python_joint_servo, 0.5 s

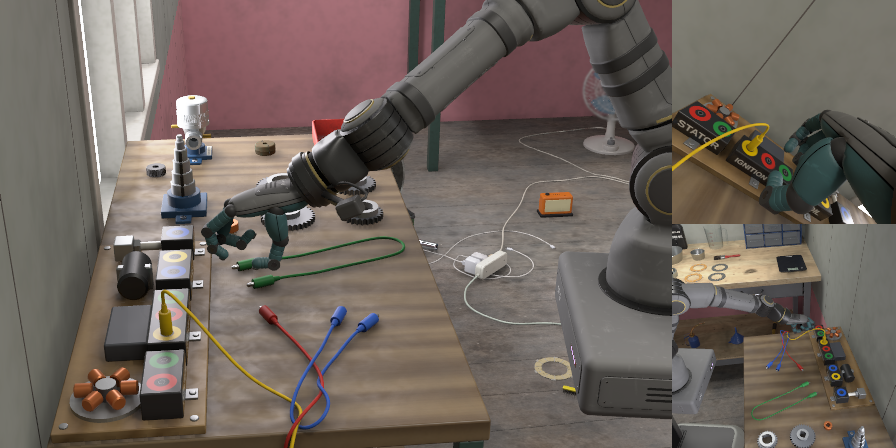R joints 12 23 40 105 93 -23 -88, 575 189 124, 28 11 -95, 96 4 28, 16, tips 14 20 91, 14 59 91, 5 37 63. Torso joints 504. Camera 371 1163 645, 9 -90 -43, -100 -9 0
arm.servo_j([0.210, 0.395, 0.706, 1.833, 1.617, -0.401, -1.532])
arm.gripper.move(0.016)
arm.move_thumb(0.014, 0.020, 0.091)
arm.move_index(0.014, 0.059, 0.091)
arm.move_middle(0.005, 0.037, 0.063)
torso.move(0.504)

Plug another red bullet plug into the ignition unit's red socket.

arm.servo_j([0.453, 0.376, 0.826, 1.881, 1.895, -0.302, -2.308])
arm.move_thumb(0.013, 0.019, 0.091)
